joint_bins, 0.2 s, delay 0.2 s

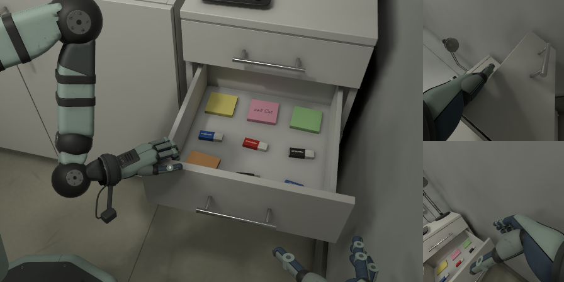R joints 145 104 56 118 41 -10 -12, 479 -328 335, 34 88 -33, 92 -39 -7, 81, tips 13 -10 103, 18 89 104, 3 90 105, -11 90 102. L joints 100 1 25 128 -29 106 -51, 441 49 89, 62 -2 -78, -78 2 -62, 0, tips 54 -81 67, 20 -66 87, 4 -71 93, -11 -66 89. Torso joints 463. Camera 249 -457 805, 33 56 -76, 86 -51 0

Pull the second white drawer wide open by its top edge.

128 128 128 128 128 128 128 255 128 128 128 128 128 128 128 128 128 128 128 128 127 129 129 128 128 128 126 0 128 128 128 128 128 128 128 128 128 128 128 128 128
